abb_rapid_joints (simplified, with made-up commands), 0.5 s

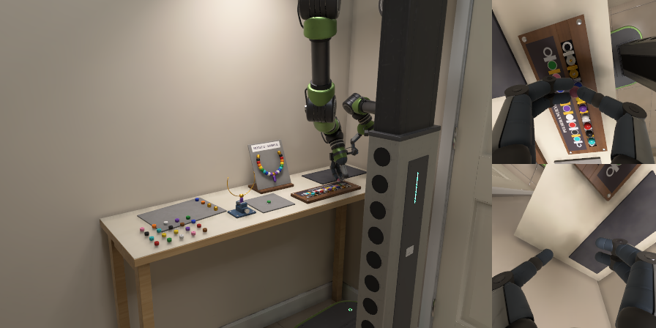R joints 16 -20 109 -34 -108 -57, 277 -341 936, 7 -4 -100, 79 62 3, 60, tips 0 -39 137, 12 38 139, -12 38 139. L joints -57 12 61 23 -102 28, 255 -145 852, 1 -14 -99, -90 43 -7, 6, tips 0 13 129, 12 -9 130, -12 -11 130. Torso joints 828. Base. Camera -921 1343 1487, 74 -61 -29, -63 -77 -1
T_ROB_R: MoveAbsJ [15.8,-20.5,109.4,-34.2,-107.9,-57.4], v10, fine, tool0;
T_ROB_R: g_MoveTo 59.9;
T_ROB_R: Set_thumb [0.0,-39.2,137.4];
T_ROB_R: Set_index [11.5,37.8,138.8];
T_ROB_R: Set_middle [-11.5,37.8,138.6];
T_ROB_L: MoveAbsJ [-57.0,12.1,61.5,23.4,-101.8,27.6], v10, fine, tool0;
T_ROB_L: g_MoveTo 5.8;
T_ROB_L: Set_thumb [0.0,12.8,129.3];
T_ROB_L: Set_index [11.5,-9.0,129.8];
T_ROB_L: Set_middle [-11.5,-11.1,130.5];
Set_torso [827.9];
Set_base [0.0,0.0,0.0];

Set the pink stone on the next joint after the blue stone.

T_ROB_R: g_MoveTo 59.8;
T_ROB_R: Set_thumb [0.0,-39.1,137.4];
T_ROB_R: Set_index [11.5,37.7,138.9];
T_ROB_R: Set_middle [-11.5,37.5,138.6];
T_ROB_L: MoveAbsJ [-57.6,14.4,57.2,27.1,-97.8,33.4], v40, fine, tool0;
T_ROB_L: g_MoveTo 2.8;
T_ROB_L: Set_thumb [0.0,11.3,128.7];
T_ROB_L: Set_index [11.5,-9.7,129.9];
T_ROB_L: Set_middle [-11.5,-7.4,128.0];
Set_base [0.1,0.0,0.0];
